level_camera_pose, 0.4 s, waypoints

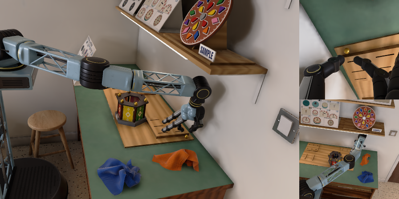R 273 678 1060, -1 97 26, -100 0 -2, 22, tips 0 -24 176, 30 122 159, 0 22 178, -30 118 163. Base. Camera 748, 5 45 89, 99 -12 0
R568669515499597526400500498022t500500500i500500500m500500500r500500500 B500500500

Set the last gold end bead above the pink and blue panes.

R569670515499597526400500498022i500502498r500506494
